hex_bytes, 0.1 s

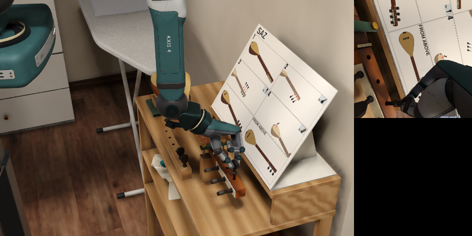R 122 805 992, 30 88 -37, 87 -8 49, 0, tips 16 37 123, 16 54 125, 7 45 63. Base. Camera 1770, -2 56 83, 100 3 0

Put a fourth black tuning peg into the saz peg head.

809802814800800800FFF7EB78483F7E187E84B800800800800800800
